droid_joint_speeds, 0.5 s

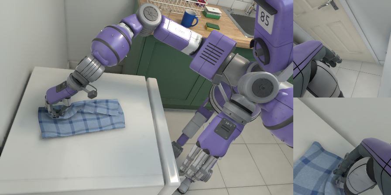R joints -22 122 33 79 79 -45 62, 613 -490 880, 0 0 -100, 81 -58 0, 0, tips 18 45 121, 23 58 125, 6 54 124, -10 44 56. L joints 143 17 -80 98 -106 96 -102, 531 -34 1069, 0 0 -100, -100 0 0, 96, tips 15 12 123, 21 -106 124, 4 -106 125, -13 -107 122. Torso joints 322. Camera 872 -68 1510, -64 -29 -71, -59 77 23

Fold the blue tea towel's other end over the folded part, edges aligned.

[-0.04, 0.03, 0.01, -0.05, 0.04, 0.02, -0.05, 1.00, -0.004, -0.032, 0.013, 0.004, 0.017, 0.006, 0.001, 0.017, 0.007, 0.000, -0.001, 0.009, 0.00, 0.00, 0.00, 0.00, 0.00, 0.00, 0.00, 0.00, 0.000, 0.000, 0.000, 0.000, 0.000, 0.000, 0.000, 0.000, 0.000, 0.000, 0.000, 0.000, 0.000]
